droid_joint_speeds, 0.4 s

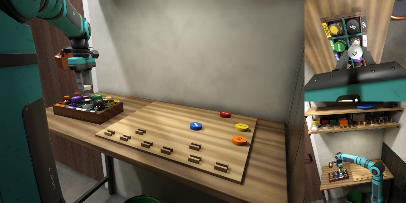R joints -36 -2 102 0 80 -60, 525 331 141, 0 0 -100, -100 -10 0, 42. Camera -65 -295 331, 84 44 -31, 46 -89 -2

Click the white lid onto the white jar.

[0.00, 0.00, 0.07, 0.00, -0.07, -0.02, 0.71]
